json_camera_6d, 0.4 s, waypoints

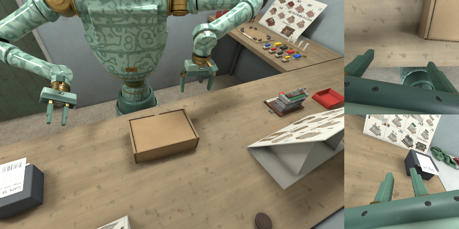R -416 25 632, 18 89 -42, -71 -18 -68, 34. L 101 -113 749, -5 73 68, -98 9 -17, 108. Base. Camera 624, 6 -67 -74
{"right": {"position": [-0.416, 0.025, 0.632], "rotation": [0.682, -0.424, -0.596, -0.709, -0.180, -0.682], "gripper": 0.034}, "left": {"position": [0.101, -0.113, 0.749], "rotation": [0.183, 0.679, -0.711, -0.982, 0.089, -0.168], "gripper": 0.108}, "base": [0.000, 0.000, 0.000]}

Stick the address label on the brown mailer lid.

{"right": {"position": [-0.475, 0.057, 0.606], "rotation": [0.956, -0.207, -0.208, -0.265, -0.302, -0.916], "gripper": 0.034}, "left": {"position": [0.100, -0.113, 0.748], "rotation": [0.183, 0.680, -0.710, -0.982, 0.089, -0.168], "gripper": 0.108}, "base": [0.000, 0.000, 0.000]}
